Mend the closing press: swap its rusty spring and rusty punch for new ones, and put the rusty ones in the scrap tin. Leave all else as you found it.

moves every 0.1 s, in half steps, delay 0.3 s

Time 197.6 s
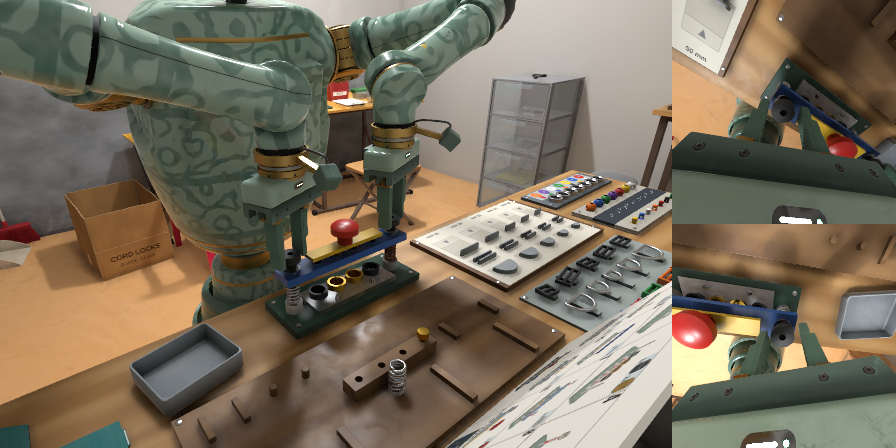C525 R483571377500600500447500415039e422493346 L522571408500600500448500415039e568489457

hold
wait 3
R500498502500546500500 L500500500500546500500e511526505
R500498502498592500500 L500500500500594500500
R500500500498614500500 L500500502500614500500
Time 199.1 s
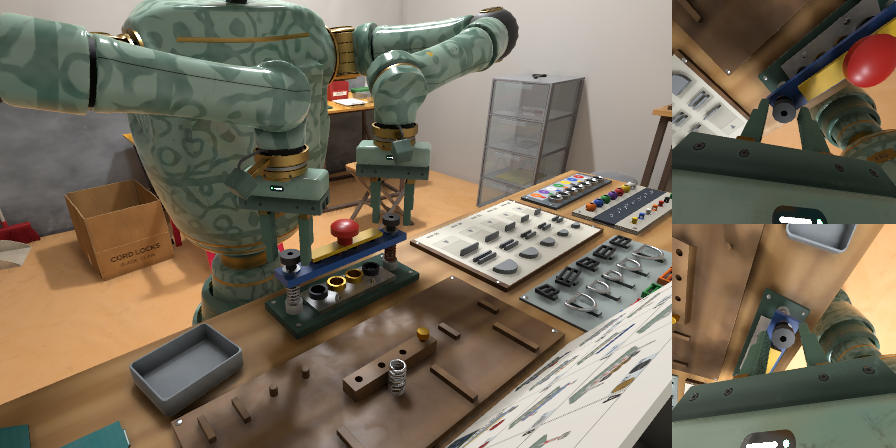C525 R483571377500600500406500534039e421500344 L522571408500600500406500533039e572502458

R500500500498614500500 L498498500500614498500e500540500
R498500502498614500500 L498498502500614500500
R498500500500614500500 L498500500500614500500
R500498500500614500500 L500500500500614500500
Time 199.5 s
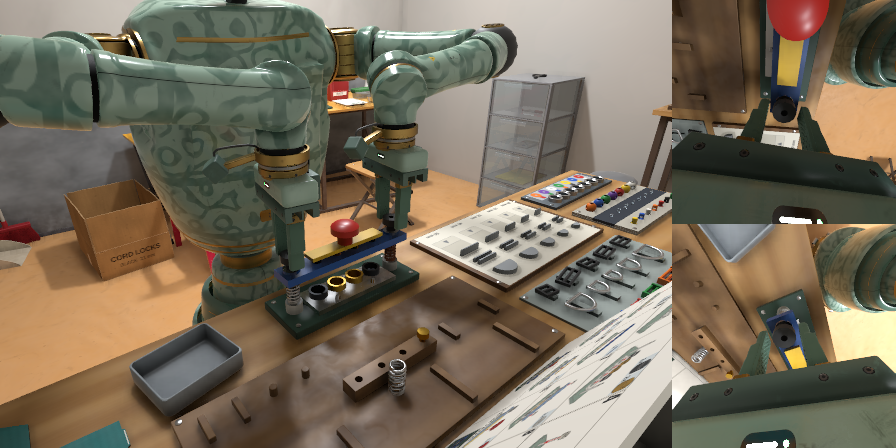C525 R483571377500600500472500596039e420506344 L522571408500600500471500596039e573511459

R500498502498614500500 L500500502500614498500
R500500502498612500500 L500500502500614498500
R500500502498614500500 L500500502500614500500e494538501
R500500500500614500500 L498500500500612500500
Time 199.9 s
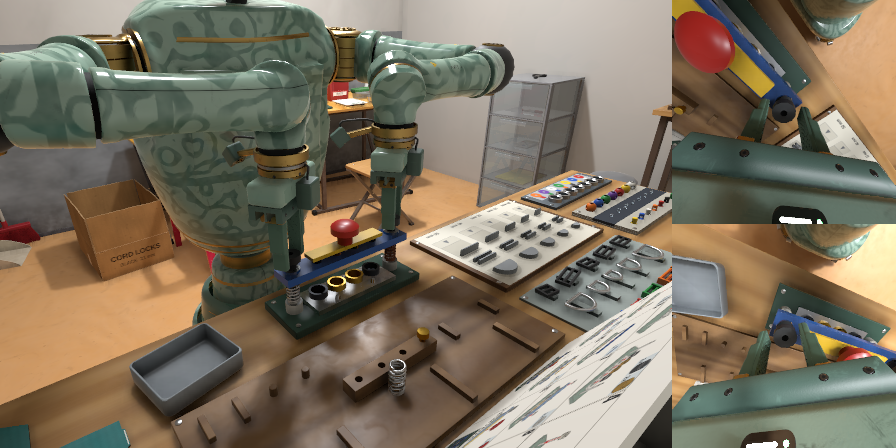C525 R483571377500600500543500590039e419510344 L522571408500600500542500591039e573517459

R500500500500614500500 L498500500500612500500
R498498500500614500500 L498500500500614498500e490538499
R498498502500614500500 L500500500500614498500
R500500502498614500500 L500500502502614500500
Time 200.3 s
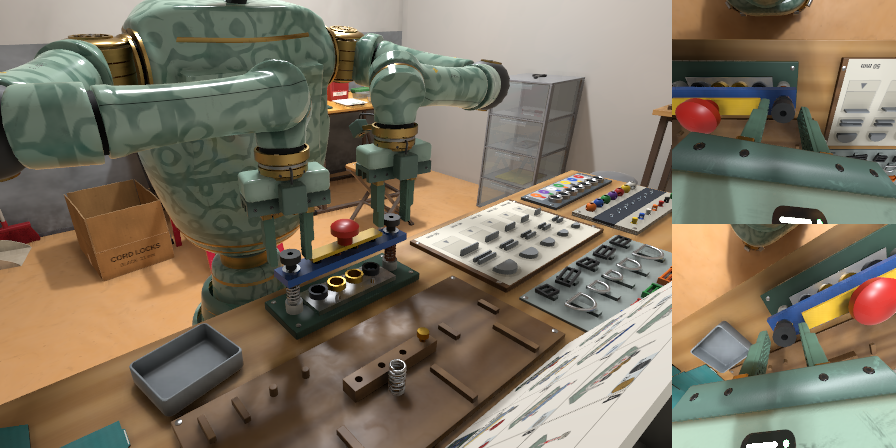C525 R483571377500600500598500519039e419518344 L522571408500600500598500521039e571526460

R500500502498612502500 L500500502502614500500
R500498502500614502500 L500500500500614500500e486540498
R500498500500606500461 L498498500500606500461
R500500500500566500500 L498500500500566500500
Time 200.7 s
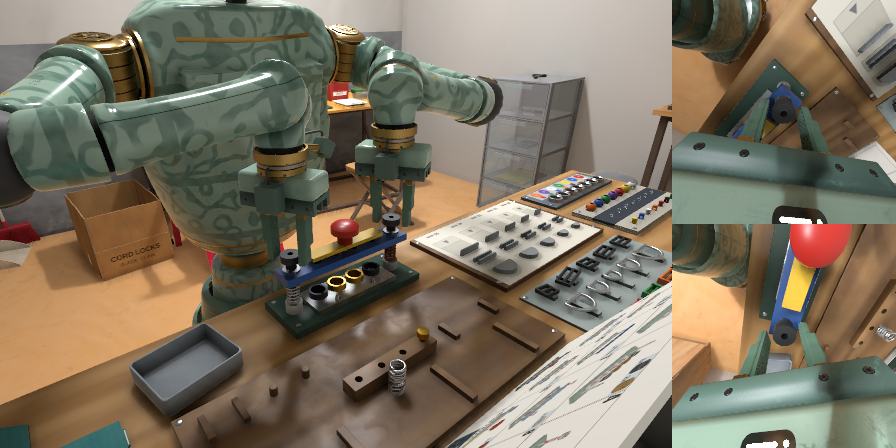C525 R483571377500600500580500440039e419524345 L522571408500600500581500441039e569533460

R500500500500516500500 L500498500500516500500
R500500500500458500500 L498498502500458500500
R500500500500412500500 L498498502500412500500e510474501
R498500500500390500500 L498498502500390500500
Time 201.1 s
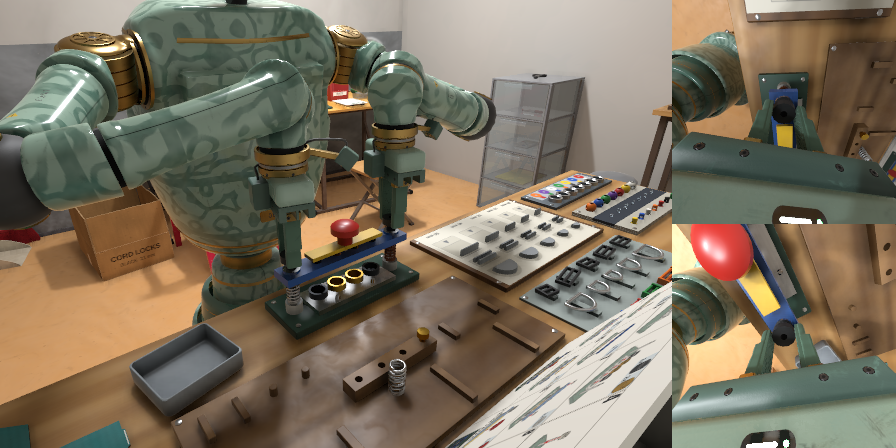C525 R483571377500600500533500406029e420529346 L522571408500600500534500406029e567538460

R498500500500386500500 L498498500500386500500
R498500500500388500500 L500498500500386500500
R498500500502388500500 L500498500500386500500e510464501
R498500500502388500500 L500498500500388500500
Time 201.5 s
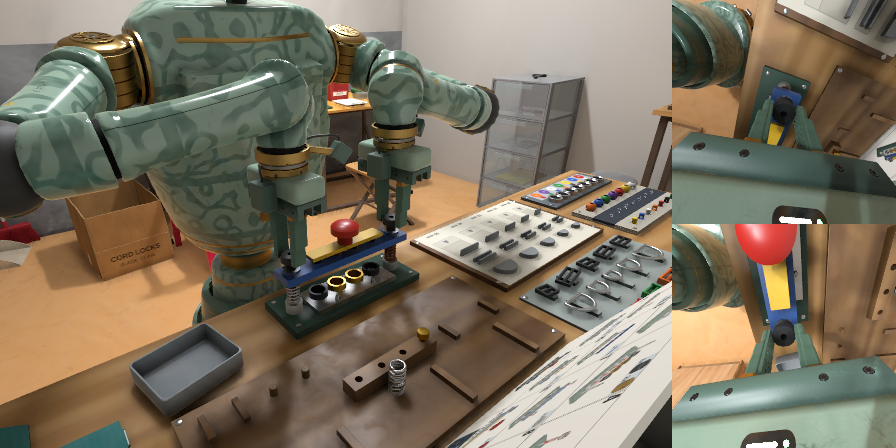C525 R483571377500600500575500434029e419524345 L522571408500600500575500434029e569534460

R498500500500388500500 L500498500500388500500
R498500500500388500500 L500498500500388500500
R498500500502386500500 L500498500500386500500e506468499
R498500500502386500500 L500498500500388500500
